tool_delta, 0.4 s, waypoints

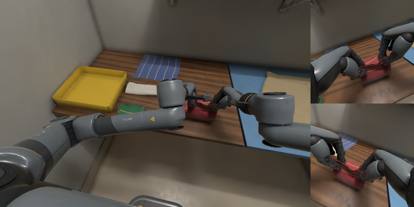R 234 437 352, -35 92 17, 19 -10 98, 0, tips 17 35 125, 24 52 125, 6 49 125, -14 43 56. L 155 437 364, 41 91 0, -19 9 -98, 0, tips 17 -37 124, 24 -52 125, 6 -50 125, -14 -43 56. Base. Head 11 50. Camera 546, 0 77 64, 100 0 0

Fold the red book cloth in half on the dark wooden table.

R496533512524500510501t502526491i499487495m500489494r500500500 L494469512475500489501t502478492i499515494m500512493r500500500 B499500500
